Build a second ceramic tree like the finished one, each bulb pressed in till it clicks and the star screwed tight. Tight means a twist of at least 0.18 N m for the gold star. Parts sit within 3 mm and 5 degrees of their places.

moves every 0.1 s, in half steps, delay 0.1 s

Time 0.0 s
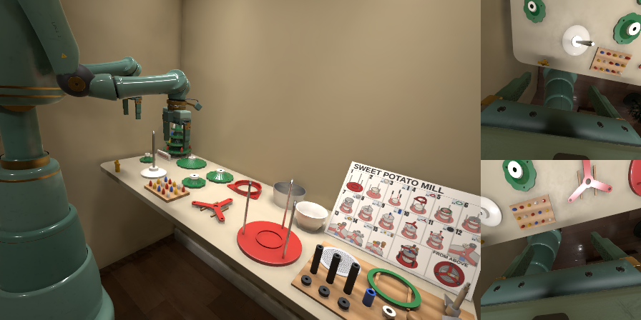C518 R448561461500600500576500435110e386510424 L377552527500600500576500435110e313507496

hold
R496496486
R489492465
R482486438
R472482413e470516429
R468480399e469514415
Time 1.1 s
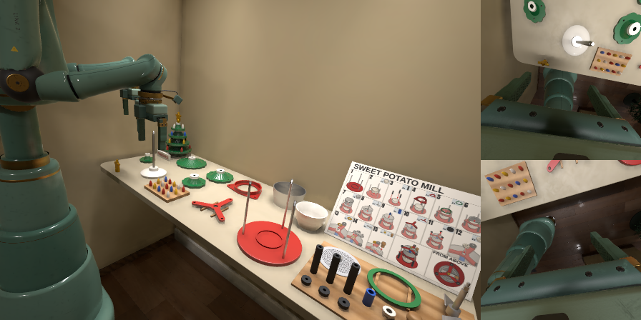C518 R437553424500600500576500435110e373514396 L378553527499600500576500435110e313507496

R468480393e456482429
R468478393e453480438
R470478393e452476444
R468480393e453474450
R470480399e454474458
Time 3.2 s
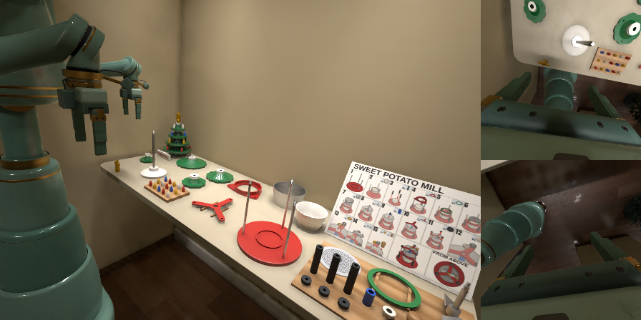C518 R422543376500600500576500435110e351504373 L377552527499600500576500435110e311506501

hold
B500498501
B501493503
B502487506
B503481509
B504474512
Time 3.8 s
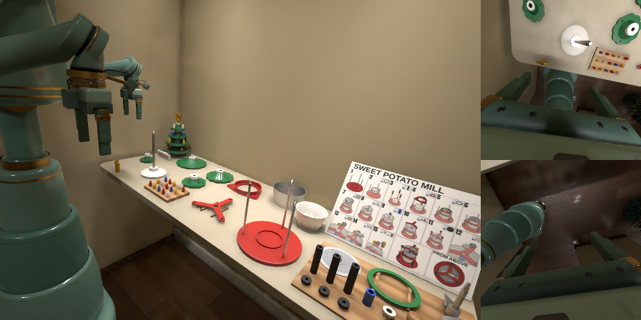C518 R425543375500600500577500436110e354504372 L379552526500600500577500436110e313506499

B505469514
B506464516
B507459518
B508455520
B508452522
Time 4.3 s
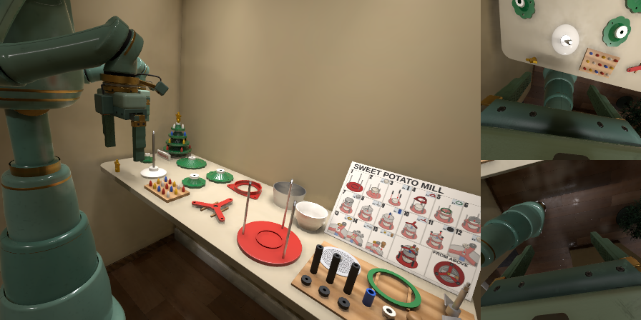C518 R445543371500600500581500441110e373504364 L390552519500600500580500441110e325506490

B508451523
B509449523
B509449523
B509449523
B509449523
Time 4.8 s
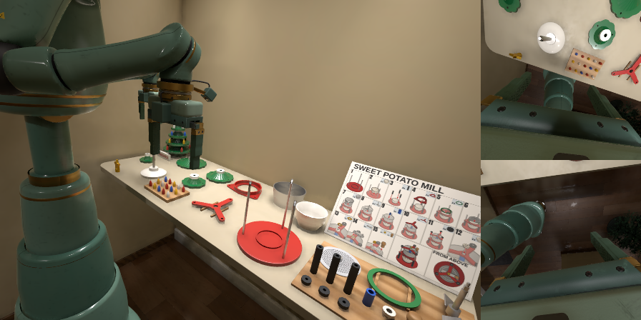C518 R474543368500600500585500448110e402504356 L407552511500600500585500448110e344506476

B508451522
B507454521
B507458519
B506463517
B505468515
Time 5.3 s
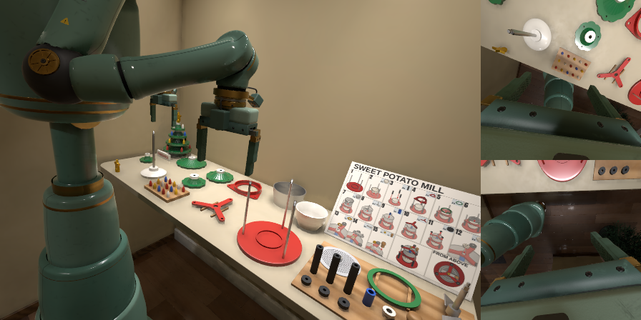C518 R501543367500600500589500454110e430504349 L423552504499600500589500454110e363506465

B505473513
B504478510
B502484507
B501491504
hold
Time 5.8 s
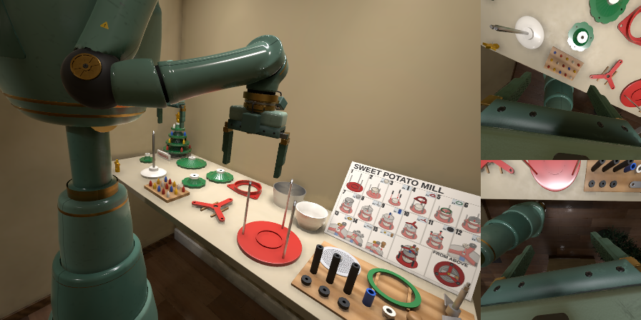C518 R514543368500600500591500458110e446504347 L431552502499600500591501458110e373506459

hold
hold
hold
hold
hold
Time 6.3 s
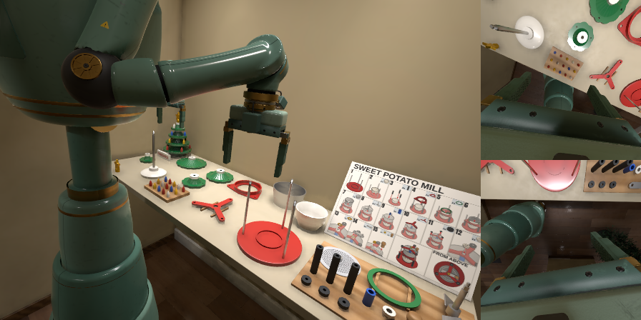C518 R514543368500600500591500458110e447504347 L430552502500600500591500458110e374506459

hold
hold
L500498502
L509494507502502498500
L523482519507504495500e499490524
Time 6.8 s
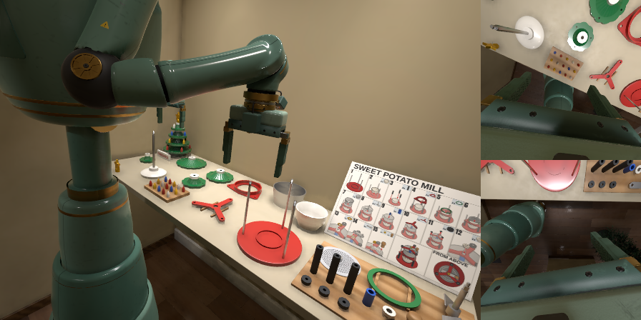C518 R514543368500600500591500458110e446504347 L430552502500600500591500458110e374506459

L539468535513506490500e498480547
L551456550518508487500e497470565
L559446561522510485500e496456579
L558440569524510485500e494442590
L551436578524510485500e489430596
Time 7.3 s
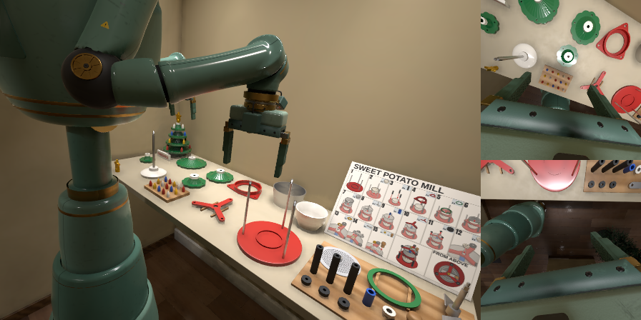C518 R514543368500600500591500458110e446504347 L443542514510598515587498451110e374500472

L536434588524508487500e485418599
L519432598524504487500e478406596
L502432607525500489500e473398584
L487432613523496489500e469398573
L473430613521492489500e468400561
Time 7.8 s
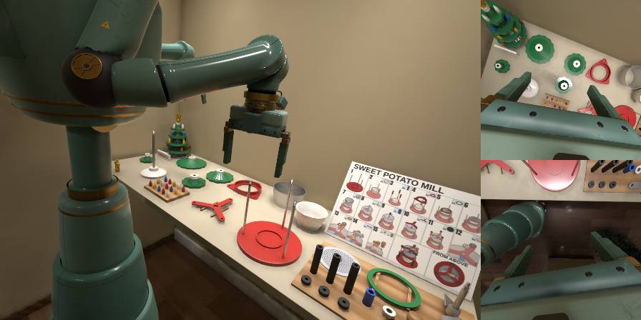C518 R514543368500600500591500458110e446504347 L449525539520591536586501448110e370478496

L464432606517490490500e466408547
L460436594515490490500e468420535
L464448575511490492500e473438522
L471460552507492495500e482456515
L484476528504496497500e491476507
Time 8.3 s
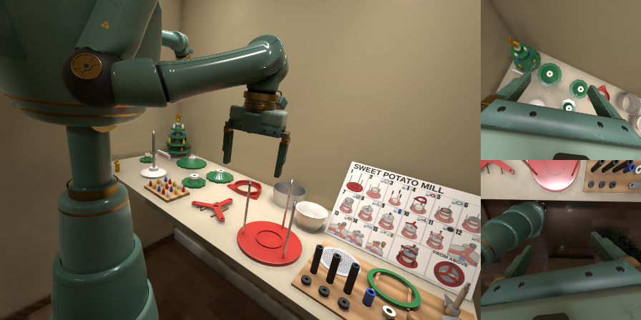C518 R514543368500600500591500458110e446504347 L440509564524584550590500456110e362455508

Le496490503
L500498502502500500500
hold
hold
hold
R500504500 L500502498
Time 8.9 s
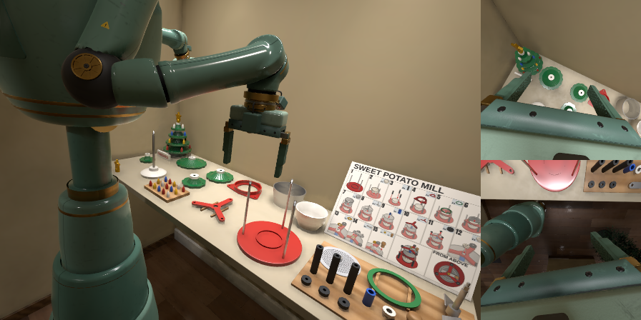C518 R514543368500600500591500458110e446504347 L439507566524582551591500457110e361452509

R500510500e500512500 L500510498e498522498
R500518500e500520498 L500518500e497536496
R500526500e501528496 L500528500e500544498
R500532498e500534498 L500532500e500546498
R500540498e500540500 L500540498e500554498
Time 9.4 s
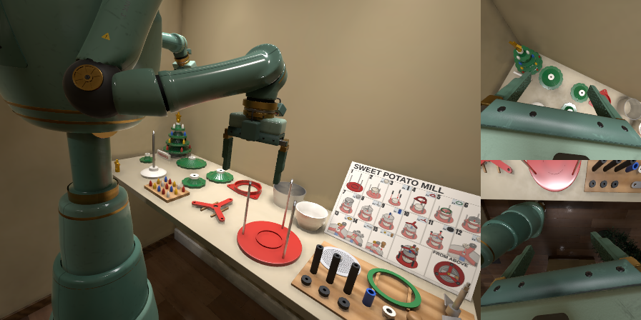C518 R514548368500600500591500458110e446508347 L439512566524583551590500457110e361458508

R500546500e499544504 L500546500e499556496
R500552500e495546509 L500552500e501560496
R500552500e495546509 L500552500e499558496
R500544500e499544504 L500546500e500554498
R498542500e498542502 L500542500e500552498
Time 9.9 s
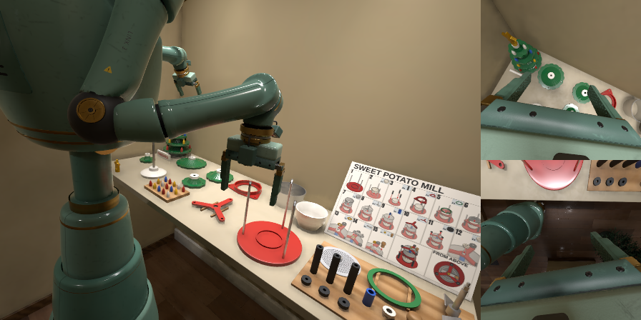C518 R514561368500600500591500458110e446519348 L439525566524583551590500457110e361473507

R500544500e498542502 L500544498e498550498
R500542500e500542500 L500540498e498548500
R500540500e500542500 L498540500e498548500
R500542498e498542502 L498544502e500550500
R498542500e500542502 L498542502e500550500
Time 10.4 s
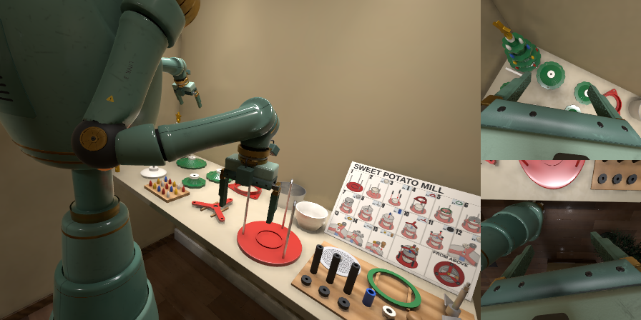C518 R514572368500600500591500458110e446531349 L439536566524583551590500457110e361487507

R498542500e500542502 L500542500e500550500
R500540500e500542500 L500542498e498550500
R500540500e500542500 L500542498e500550502
R500542500e500542502 L500542500e500550502
R500542498e500542502 L500542500e500550502
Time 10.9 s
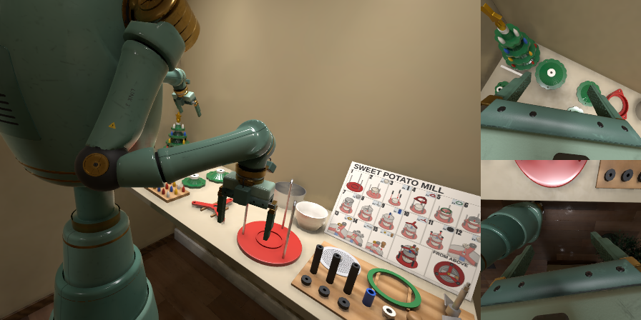C518 R514583368500600500591500458110e445542349 L439548566524583551590501457110e361500507

R500544498e499544506 L500544500e500552502
R500542500e499544508 L500542500e498550502
R500544500e498546512 L500544500e500552502
R500542500e499544508 L500542500e498550502
R500544500e499544506 L500544500498500500500e498552502
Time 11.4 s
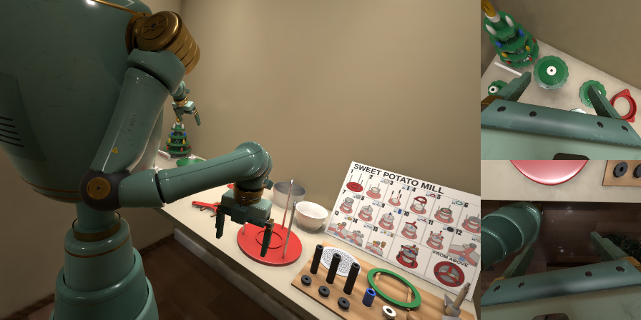C518 R514595368500600500591500458110e445553351 L439560566524583551590501457110e360513508

R500544500e499542506 L500544500e498552502
R500544498e499542506 L500546498e498554502
R500542498e499542506 L500544500e499552504
R500542500e499542504 L500542500e497552504
R500544500e499542504 L500544500e499554504
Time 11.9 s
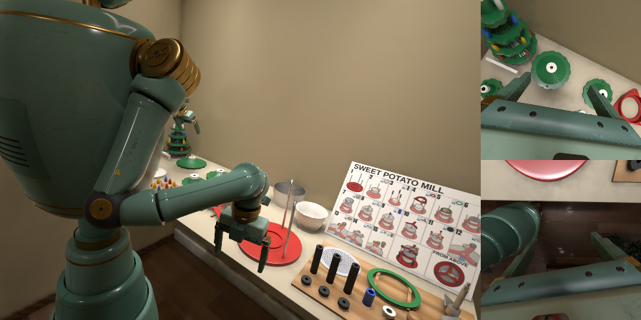C518 R514607368500600500591500458110e444565353 L439571566524583551590500457110e360527509

R500544500e499542506 L500544500e499554504
R498544500e499542506 L500542500e497554504
R500542500e499540504 L500542500e497554504
R500542498e500538500 L498542500e499554504
R500542500e500536498 L500542500e499556504
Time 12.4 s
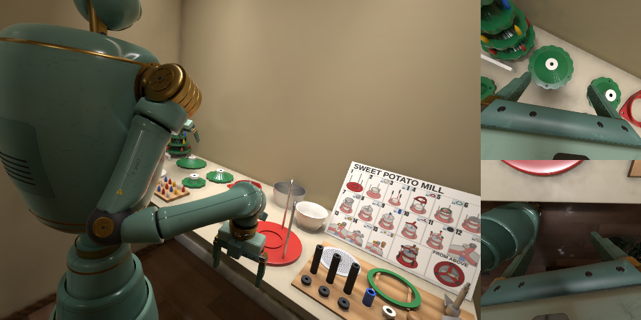C518 R514618368500600500591500458110e444576354 L439583566524583550590500457110e360542510

R500540500e500536498 L500540500e499556504
R500536500e501534496 L500536500e499556504
R500530500e503530492 L500526500e497550506
R500522498e501520494 L500520498e499538504
R500514498e500512500 L498512500502500500500e500526498
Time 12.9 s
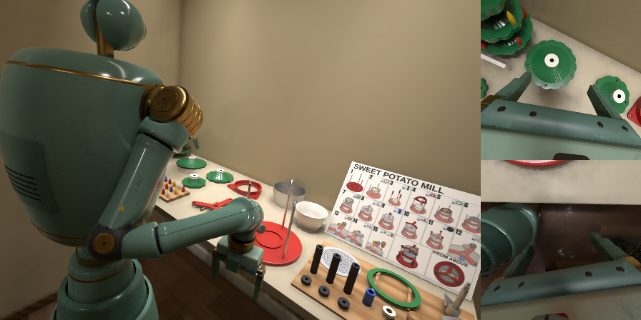C518 R514628368500600499591500458110e444585353 L439592566524583551590500457110e360556511

L500504500e501514496
L500500498
hold
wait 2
Le497492504
Le490472513
